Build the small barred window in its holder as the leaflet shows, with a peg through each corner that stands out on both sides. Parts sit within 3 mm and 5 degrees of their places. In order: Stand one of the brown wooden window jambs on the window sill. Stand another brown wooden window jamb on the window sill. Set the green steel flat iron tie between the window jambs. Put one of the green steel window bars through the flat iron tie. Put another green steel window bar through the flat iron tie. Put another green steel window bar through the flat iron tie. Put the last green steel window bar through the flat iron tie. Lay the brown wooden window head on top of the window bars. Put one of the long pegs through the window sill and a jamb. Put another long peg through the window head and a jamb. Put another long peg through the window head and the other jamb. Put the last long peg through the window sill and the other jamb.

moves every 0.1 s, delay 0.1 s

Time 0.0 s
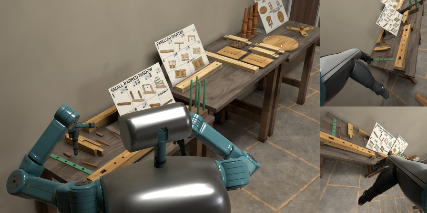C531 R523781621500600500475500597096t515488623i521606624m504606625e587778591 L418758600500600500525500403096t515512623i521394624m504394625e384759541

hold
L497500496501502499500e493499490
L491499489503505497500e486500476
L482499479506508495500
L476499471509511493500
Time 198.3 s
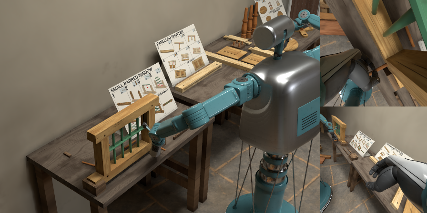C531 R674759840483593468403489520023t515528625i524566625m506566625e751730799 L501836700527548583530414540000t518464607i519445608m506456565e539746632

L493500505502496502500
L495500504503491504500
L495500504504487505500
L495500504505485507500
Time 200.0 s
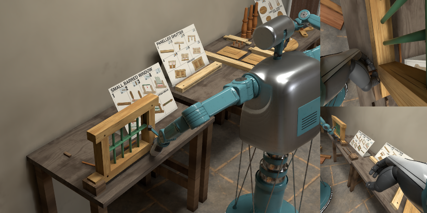C531 R674759840483593468403489520023t515528625i524566625m506566625e751730799 L494836705488537592529413539000t518465607i519445608m506456565e539745632

Lt500502500i500498500
Lt500503501i500497500
Lt500503500i500497500
Lt499505501i499493500m500500503
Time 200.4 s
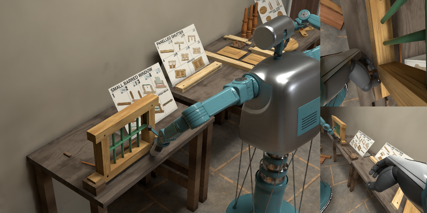C531 R674759840483593468403489520023t515528625i524566625m506566625e751730799 L494836705488537592529413539003t518467607i519443608m506456565e539745632

Lt500502499m500500506
Lt500501499m500500506
Lt500500499m500500505
L504500497m500501504
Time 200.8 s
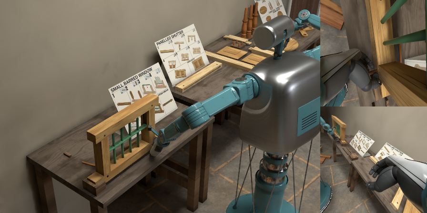C531 R674759840483593468403489520023t515528625i524566625m506566625e751730799 L494836705488537592529413539009t518470606i518436608m507456571e539745632

L511500492501500500500m500500503
L518500486m499500503
L522500483m499499503
L520496487m500500501
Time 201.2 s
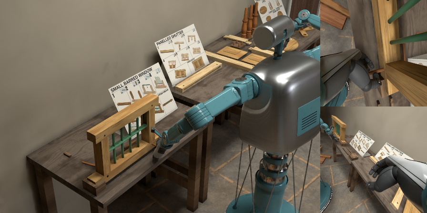C531 R674759840483593468403489520023t515528625i524566625m506566625e751730799 L499836701488536592529412538009t518470606i518436608m506457574e542745629

L517491495
L511490502m500500499
L503492507
L496496509
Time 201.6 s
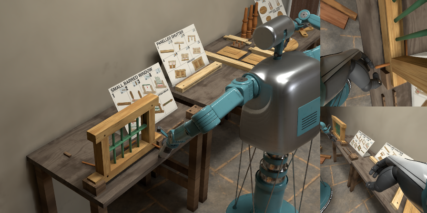C531 R674759840483593468403489520023t515528625i524566625m506566625e751730799 L505833699488536592529412538009t518470606i518436608m506456575e549744623

L492498509
L491500508
L491500507
L490500507
